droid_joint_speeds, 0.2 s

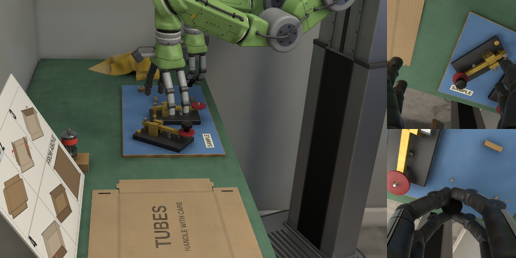R joints -13 -38 73 68 134 129 -125, 403 -122 101, 0 -1 -100, 4 -100 1, 0, tips 19 -6 145, 18 6 145, -18 7 145, -18 -7 146. L joints -5 34 8 71 118 150 -146, 608 148 167, 0 0 -100, 0 -100 0, 126, tips 18 74 147, 18 -74 147, -18 -74 147, -18 74 147. Torso joints 805. Base. Camera 1149 1320 705, -42 -80 -43, -89 45 5

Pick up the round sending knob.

[-0.37, 0.21, 0.09, -0.36, 0.06, -0.09, -0.98, 1.00, 0.000, 0.000, 0.000, 0.000, 0.000, 0.000, 0.000, 0.000, 0.000, 0.000, 0.002, -0.005, 0.00, 0.00, 0.00, 0.00, 0.00, 0.00, 0.00, 0.00, 0.000, 0.000, 0.000, 0.000, 0.000, 0.000, 0.000, 0.000, 0.000, 0.000, 0.000, 0.000, 0.000, 0.000, 0.000, 0.00]
